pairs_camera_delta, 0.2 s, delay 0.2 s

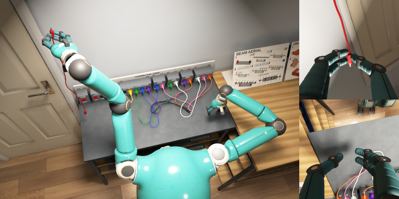R 405 81 1418, -3 53 85, -99 8 -9, 27, tips 0 -22 145, 12 22 147, -12 22 147. L -366 -240 857, -60 -61 52, -76 23 -61, 5, tips 0 12 145, 12 -10 147, -12 -10 146. Base. Camera 1384, 2 -53 -85

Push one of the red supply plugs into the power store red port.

R: position x=+0 y=+0 z=+0 grip=+1 thumb thumb_x=+0 thumb_y=+0 thumb_z=+0 index index_x=+0 index_y=+0 index_z=+0 middle middle_x=+0 middle_y=+1 middle_z=+0 | L: position x=+30 y=+8 z=+59 rotation rx=-4.0 ry=+9.1 rz=-0.7 grip=-5 thumb thumb_x=+0 thumb_y=-14 thumb_z=-6 index index_x=+0 index_y=+12 index_z=-5 middle middle_x=+0 middle_y=+12 middle_z=-5 | base forward=+0 left=+0 turn_left=+0.0
